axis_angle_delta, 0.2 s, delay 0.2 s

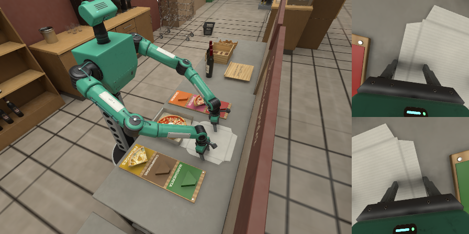R 783 -134 18, 22 3 -97, -10 -99 -6, 71. L 784 124 17, 22 -3 -98, 8 -100 5, 72. Base. Camera 916 -741 984, -34 62 -71, 90 43 -5

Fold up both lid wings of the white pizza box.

right position: -0.2 0.3 1.8; rotation: 0.97 -0.05 0.23 4.8; gripper: 7.0
left position: -0.2 -0.3 1.7; rotation: -0.98 -0.03 -0.17 4.7; gripper: 7.1
base: 0.0 0.0 0.0
